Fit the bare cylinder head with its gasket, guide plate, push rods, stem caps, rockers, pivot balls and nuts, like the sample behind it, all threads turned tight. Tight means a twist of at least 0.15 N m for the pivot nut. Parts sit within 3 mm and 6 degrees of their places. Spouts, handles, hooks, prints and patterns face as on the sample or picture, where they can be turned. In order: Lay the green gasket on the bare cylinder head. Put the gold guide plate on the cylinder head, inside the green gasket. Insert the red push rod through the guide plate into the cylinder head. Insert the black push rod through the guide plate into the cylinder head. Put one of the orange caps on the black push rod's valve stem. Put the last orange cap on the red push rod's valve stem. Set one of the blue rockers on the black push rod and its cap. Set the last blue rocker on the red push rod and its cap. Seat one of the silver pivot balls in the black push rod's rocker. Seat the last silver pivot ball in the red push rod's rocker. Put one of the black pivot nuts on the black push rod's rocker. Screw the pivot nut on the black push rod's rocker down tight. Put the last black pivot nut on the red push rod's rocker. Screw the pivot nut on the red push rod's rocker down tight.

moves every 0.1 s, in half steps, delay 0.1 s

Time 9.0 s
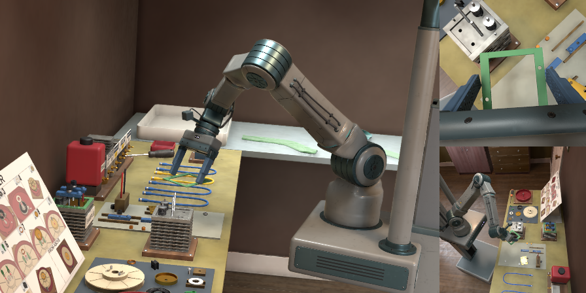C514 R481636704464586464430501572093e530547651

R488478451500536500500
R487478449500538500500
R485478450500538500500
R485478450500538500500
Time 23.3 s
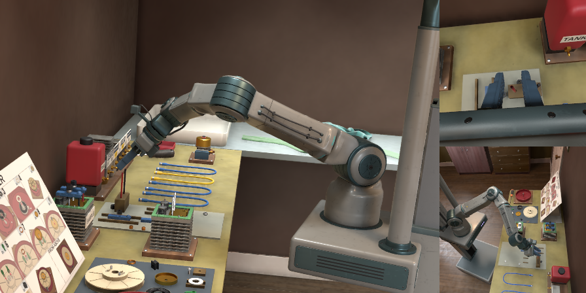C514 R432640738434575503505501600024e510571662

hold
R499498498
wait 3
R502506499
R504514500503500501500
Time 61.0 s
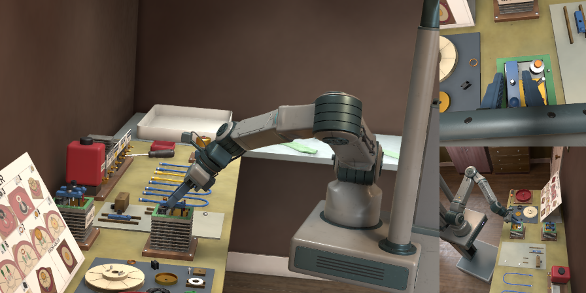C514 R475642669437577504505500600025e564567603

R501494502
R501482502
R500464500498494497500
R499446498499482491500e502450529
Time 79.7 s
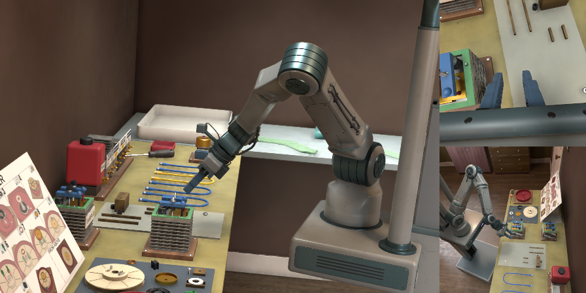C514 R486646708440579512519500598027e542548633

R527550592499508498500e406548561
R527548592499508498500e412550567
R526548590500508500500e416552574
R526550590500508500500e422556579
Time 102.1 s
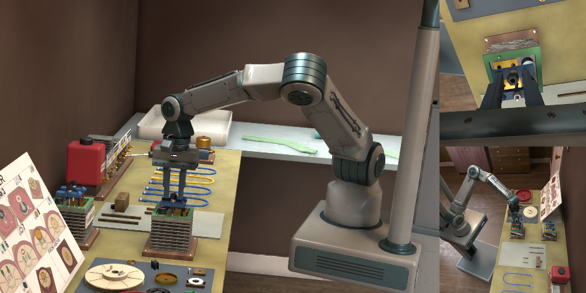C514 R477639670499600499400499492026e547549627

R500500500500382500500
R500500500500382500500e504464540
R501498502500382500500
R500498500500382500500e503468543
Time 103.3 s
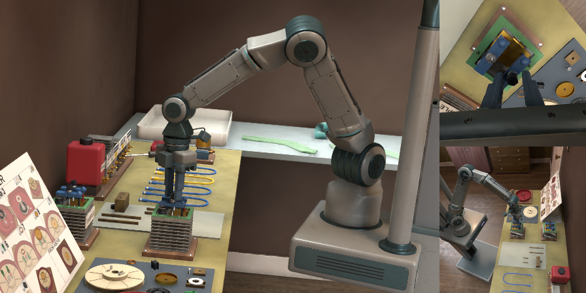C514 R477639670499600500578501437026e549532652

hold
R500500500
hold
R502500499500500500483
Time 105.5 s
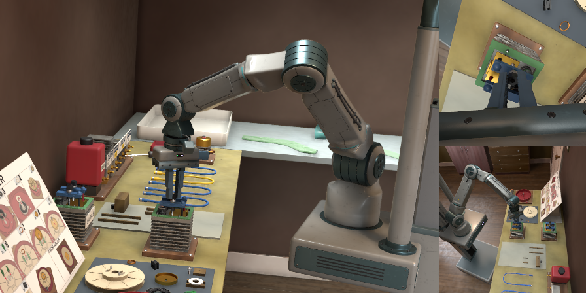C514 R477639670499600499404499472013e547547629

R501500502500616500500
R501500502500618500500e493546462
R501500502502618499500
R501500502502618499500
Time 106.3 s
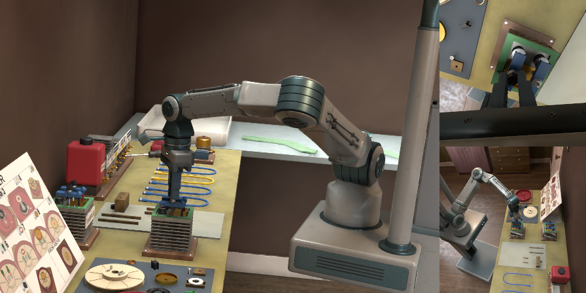C514 R477639669499600499481501598013e545565616

R503500501500616500500e492544479
R503498501500604500500
R503498501500586500500
R503498501499550498500
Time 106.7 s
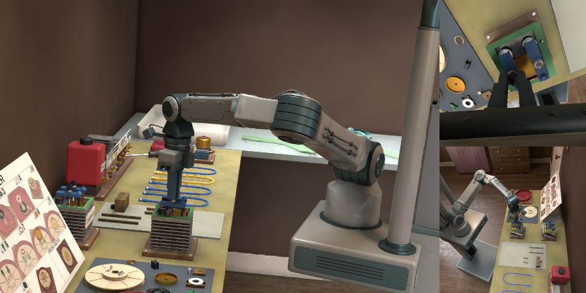C514 R477639669498600499551501586013e544572612

R503498501499520498513
hold
hold
hold
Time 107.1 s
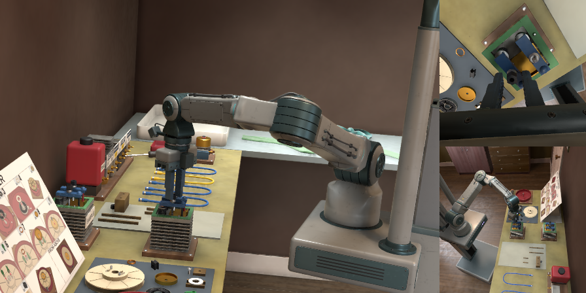C514 R477639669499600499559501581026e543572612

R498502501500494500500
R500500500500464500500e501496502
R500500500500428500500
R500500500500400500500
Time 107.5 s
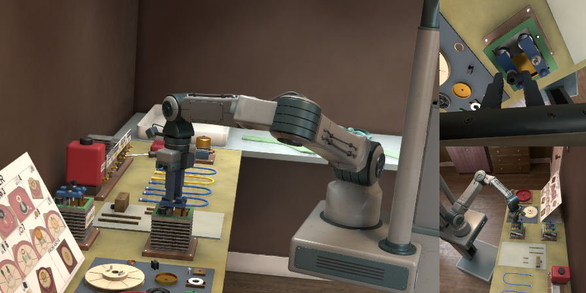C514 R477639669499600499537501593026e544571613

R499500503500388500500e506462517
R499500503500384500500
R500500500500382500500e508460521
R500498500500382500500
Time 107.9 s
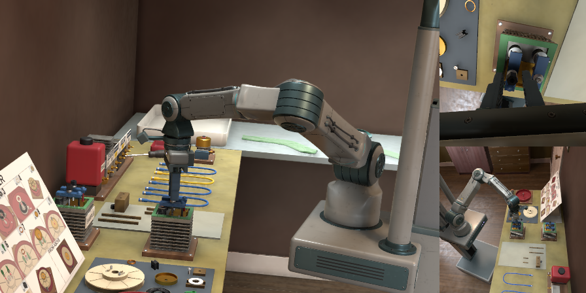C514 R477639670500600499469500595026e544565616

R501498502500382500500e509458525
R500500500498382501500
R500500500498382501500e506460529
R498498501500382500500
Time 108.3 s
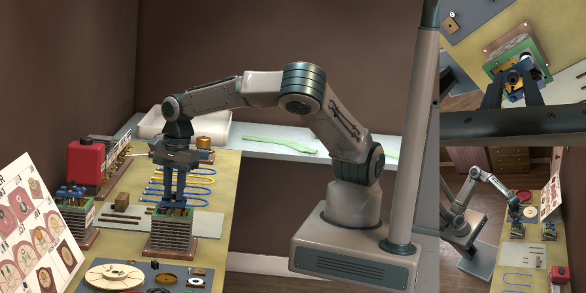C514 R477639670499600499405499531026e546553623

R500500500500382500500
R500500500500384500500e506458539
R501500502500384500500
R500500500500382500500e506466539
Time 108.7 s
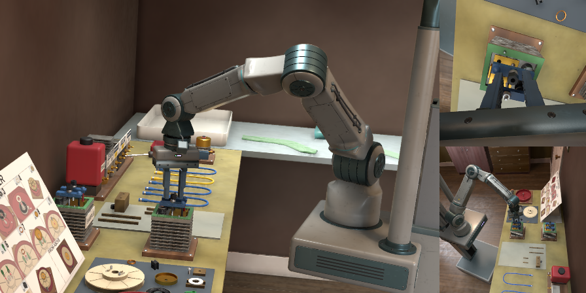C514 R477639670499600500413499451026e547545631

R500498500500382500500
R500498500500382500500
R499498498500382500500e502468544
R500500500500382500500
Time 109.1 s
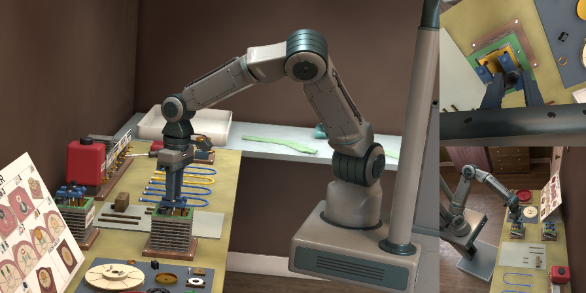C514 R477639670499600500479500402026e548538640

R500500500500382500500e501476539
R500500500500382500500
R500500500500382500500
R500500500500384500500e500482542
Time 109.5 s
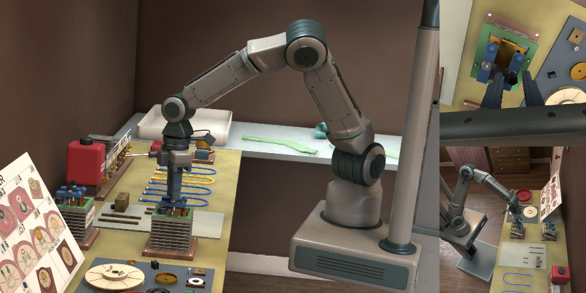C514 R477639669499600500558501419026e548533649

R503500501500386500500
R502500499500392500500e500488533
R500498500499408498500
R500498500500444500500
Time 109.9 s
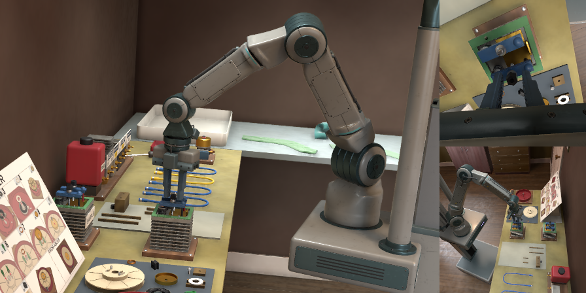C514 R477639669499600500596501473026e548531655

R500500500500478500500
hold
hold
hold
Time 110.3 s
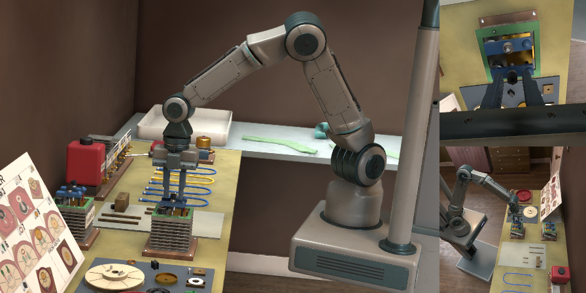C514 R477639669499600500600501490026e548530657

R500500500500500500483
hold
hold
hold
R500500500500500500496
R500500500500500500504
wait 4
R500500500500536500500
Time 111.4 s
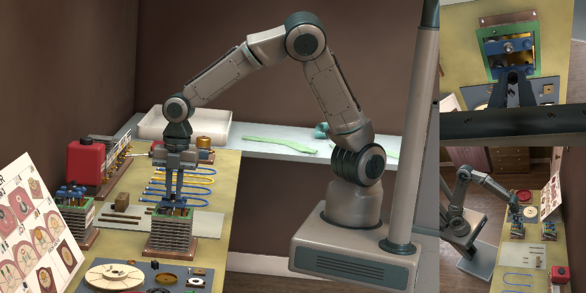C514 R477639669499600500599501490013e548530657

R500500500500574500500e502508473
R500500500500602500500
R500500500500612500500e501516460
R500500500500616500500
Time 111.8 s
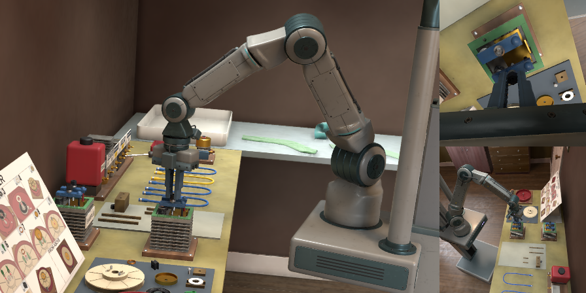C514 R477639669499600500586500449013e548532653

R500500500500618500500e500520455
R500500500500618500500
R500500500500618500500
R500500500500618500500e499528453
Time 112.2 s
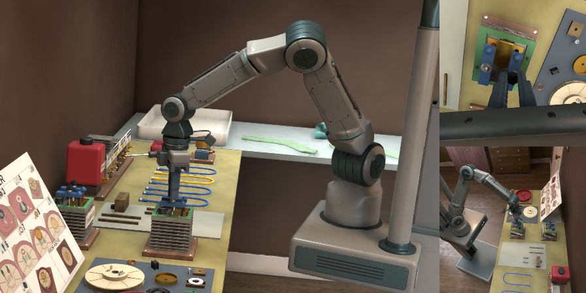C514 R477639670499600499510499401013e548537643

R500500500500618500500
R500500500500616500500e498534452
R500500500500616500500
R500500500500618500500
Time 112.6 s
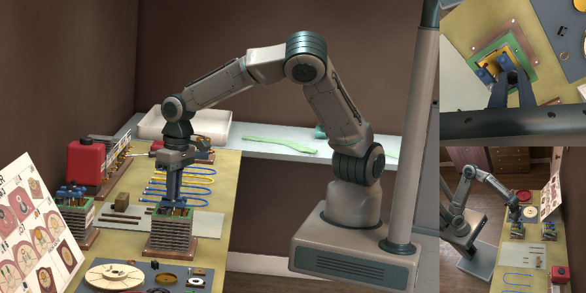C514 R477639670499600499434499425013e548543633

R500498500500618500500e496540455
R500498500500618500500
R500498500500618500500
R500498500500618500500e493544462
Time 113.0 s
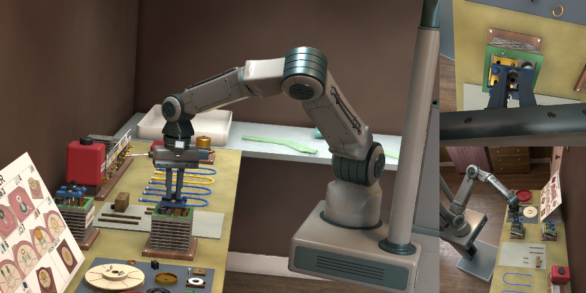C514 R477639670499600499400499499013e547551625

R500498500500618500500
R500498500500618500500
R500498500500618500500e494546471
R500498500500618500500
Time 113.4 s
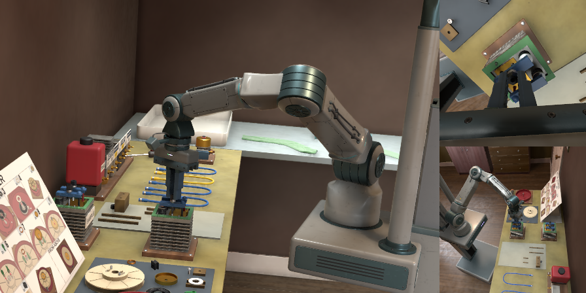C514 R477639670499600499432500573013e546560618

R500498500500618500500
R500498500500618500500e491544478
R500498500500616500500
R500498500499608498500
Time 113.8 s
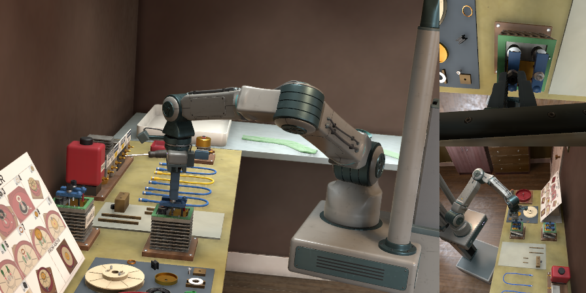C514 R477639669499600500509501600013e544569613

R500498500499592498500e493532488
R500498500500556500500
R500498500500522500513
hold
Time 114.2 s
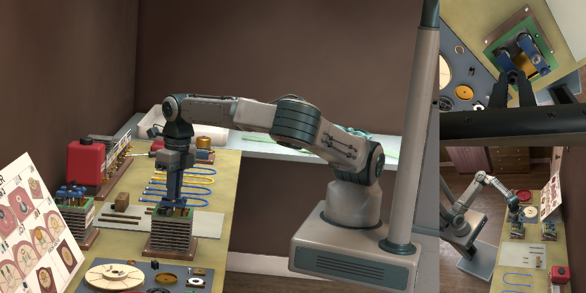C514 R477639669499600500558501581013e543574611

hold
hold
R501500502500494500500
R501500502500464500500
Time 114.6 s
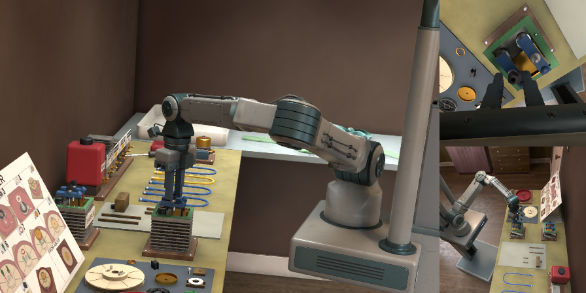C514 R477639669499600499558501581026e543573612

R501500502500430500500
R501500502500402500500e506468513
R500500500500390500500
R500500500500384500500e507462519
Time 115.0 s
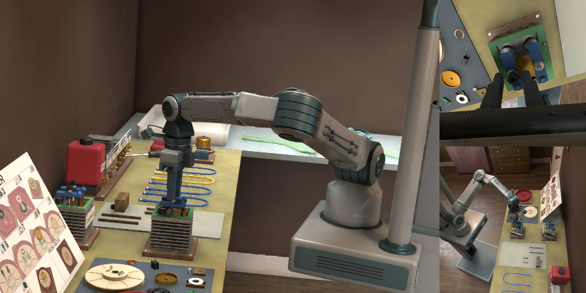C514 R477639669499600499520501598026e544569613

R498498501500382500500
R498498501500382500500e506460525
R500500500500382500500
R501500502500382500500e507458526
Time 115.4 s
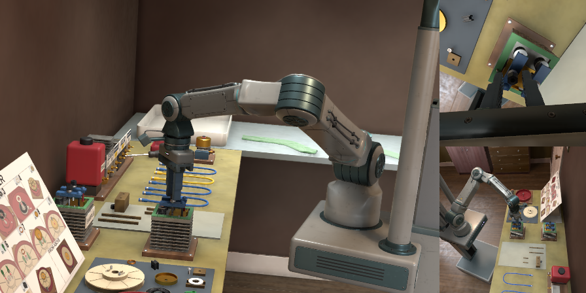C514 R477639669499600500433500574026e546559619

R501500502500382500500
R500500500500382500500e507458533
R499500498500382500500
R500498500500382500500e506460539
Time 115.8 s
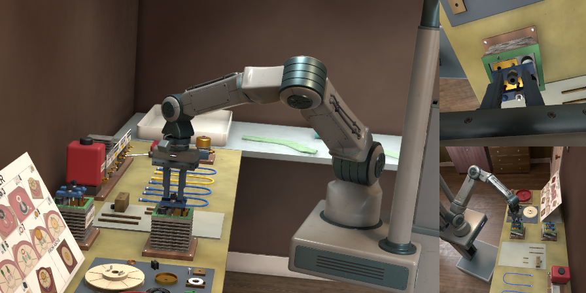C514 R477639669499600500400499500026e547550626

R498498501500382500500
R500500500500382500500e504464540
R500500500500382500500
R500500500500382500500e503468543
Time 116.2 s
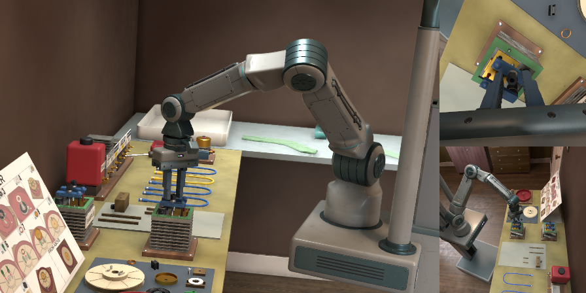C514 R477639669499600500425499433026e548544633

R500498500500382500500
R500498500500382500500e502472544
R502498499500384500500
R502500499500384500500e499478540
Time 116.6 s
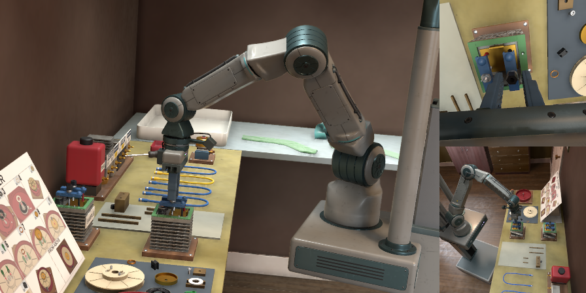C514 R477639669499600500510500400026e549536644

R500500500500382500500
R501500502500382500500
R501500502500384500500e499484540
R501500502500392500500
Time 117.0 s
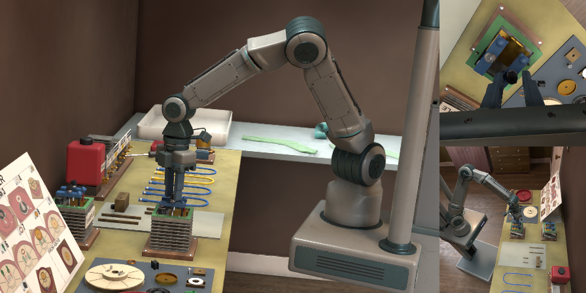C514 R477639669499600499580501440026e549532653

R501500497500408500500
R500498500500444500500
R500500500500478500500
R500500500
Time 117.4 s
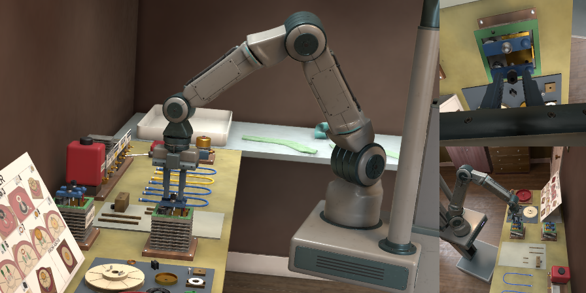C514 R477639669499600499599501490026e548530657

hold
R501500502500502500483
hold
R500500500
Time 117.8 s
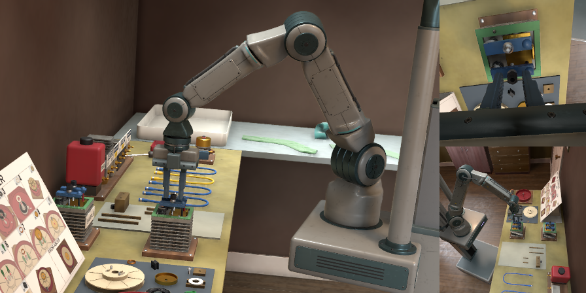C514 R477639669499600499599501490013e548530657

hold
hold
R502500499500500500496
R502500499500500500504
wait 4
R500500500500536500500e500506481
R500500500500574500500
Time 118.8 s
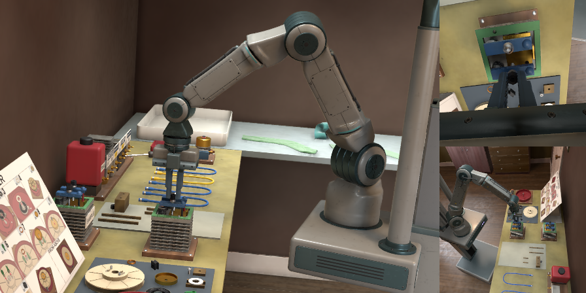C514 R477639669499600499598501481013e548530656

R500500500500600500500
R500500500500610500500e500516462
R500500500500616500500
R502500499500618500500e500522455
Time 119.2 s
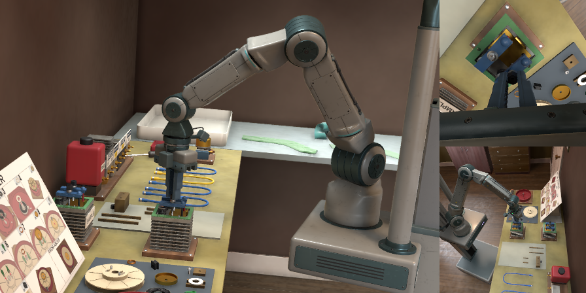C514 R477639669499600500559500419013e549533649

R502500499500618500500
R502500499500618500500e499528453
R502500499500618500500
R500500500500618500500e496532453
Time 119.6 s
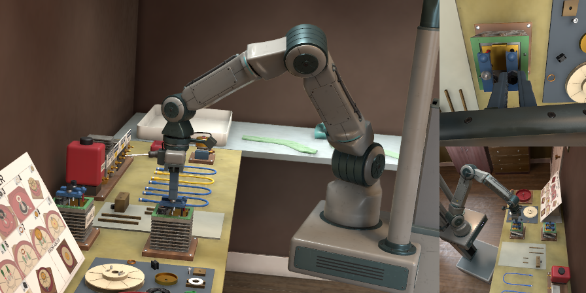C514 R477639670499600500479499402013e548539640

R502500499500618500500
R502500499500618500500e495536454
R502498499500618500500
R502498499500618500500e494540457
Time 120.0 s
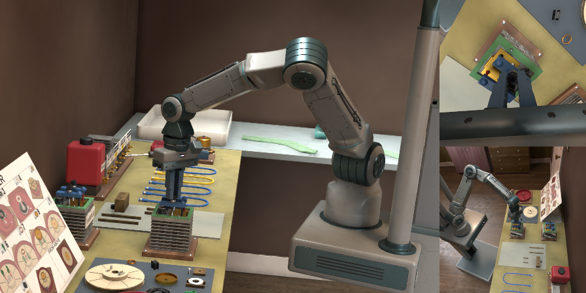C514 R477639670499600500414499450013e548545630

R502498499500618500500
R500498500500618500500e493544462
R500498500500616500500
R500498500500616500500e493546467
